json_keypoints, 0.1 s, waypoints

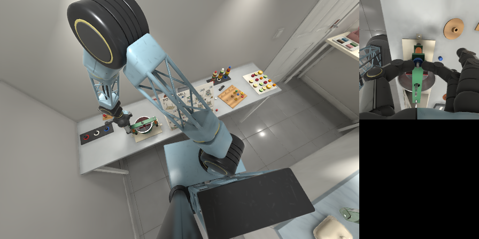R 433 472 166, 0 0 -100, 98 19 0, 14, tips 0 -22 158, 30 95 176, 0 15 161, -30 94 177. Base. Camera 2 190 982, 44 -10 -89, -22 -97 0
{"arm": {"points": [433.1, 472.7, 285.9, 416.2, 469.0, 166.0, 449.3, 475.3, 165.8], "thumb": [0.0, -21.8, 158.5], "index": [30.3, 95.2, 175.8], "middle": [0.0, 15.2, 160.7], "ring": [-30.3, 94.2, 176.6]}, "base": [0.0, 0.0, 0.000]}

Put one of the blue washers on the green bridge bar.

{"arm": {"points": [433.0, 472.8, 279.7, 423.0, 470.6, 159.7, 442.6, 474.3, 159.6], "thumb": [0.0, -17.6, 156.2], "index": [30.3, 94.8, 176.0], "middle": [0.0, 8.7, 157.4], "ring": [-30.3, 94.1, 176.7]}}
